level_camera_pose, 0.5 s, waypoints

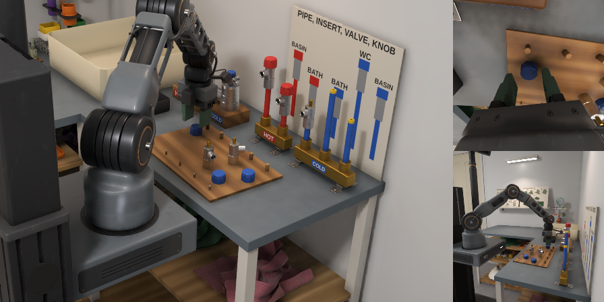R -39 850 1722, -1 100 1, 80 1 -60, 47. Base. Camera 1667, 2 48 88, 100 -5 0
R490713681499600501580501440047 B500500500

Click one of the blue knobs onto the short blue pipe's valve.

R490719681500600500580501440047
